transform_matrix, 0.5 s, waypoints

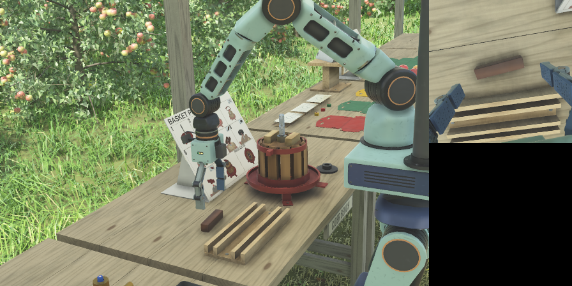R 486 172 885, 0 0 -100, 10 -100 0, 128. Base. Camera -276 1368 1509, 50 -81 -31, -86 -51 -6
matrix: 0.995 0.099 0.001 0.486 0.099 -0.995 -0.002 0.172 0.001 0.002 -1.000 0.885; gripper: 0.128
base: 0.000 0.000 0.000

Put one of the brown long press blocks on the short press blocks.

matrix: 0.995 0.100 0.007 0.487 0.100 -0.995 0.006 0.175 0.008 -0.006 -1.000 0.866
